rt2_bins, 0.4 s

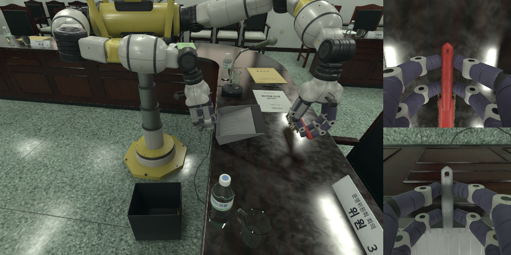R 605 347 781, 5 26 -96, -97 24 1, 16, tips 30 -20 234, 29 21 234, -29 22 234, -29 -20 234. L 757 774 829, 7 -1 -100, -25 -97 -1, 15, tips 30 20 234, 29 -21 234, -29 -21 234, -29 20 234. Camera 1411 183 1359, -80 9 -59, 11 99 1

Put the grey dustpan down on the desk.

0 128 129 117 128 128 128 254 128 128 128 128 128 128 128 128 128 128 128 128 128 128 117 128 128 128 254 128 128 128 128 128 128 128 128 128 128 128 128
